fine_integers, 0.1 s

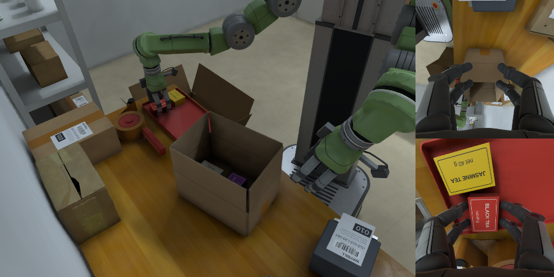R 415 -509 775, -1 0 -100, 41 91 -1, 56, tips 19 -36 147, 18 36 146, -18 36 146, -18 -36 146. L 587 153 990, 1 -42 -91, 100 3 0, 44, tips 19 30 147, 18 -30 146, -18 -30 147, -18 31 146. Base. Camera 1056 298 1536, -54 -49 -69, -62 78 -7
41524,-50879,77526,-6531,-30652,72,5599,1854,-3596,14697,1842,3603,14648,-1842,3600,14627,-1842,-3594,14637,58677,15296,99008,19511,20049,-4381,4434,1869,3018,14697,1842,-3016,14649,-1842,-3024,14663,-1842,3078,14638,0,0,0

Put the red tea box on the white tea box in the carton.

41426,-50915,77426,-6547,-30726,56,4676,1854,-3093,14610,1842,3155,14647,-1842,3154,14624,-1842,-3143,14634,58651,15299,99015,19509,20045,-4384,4447,1870,3027,14695,1842,-3027,14643,-1842,-3035,14657,-1842,3088,14632,3,-4,-3
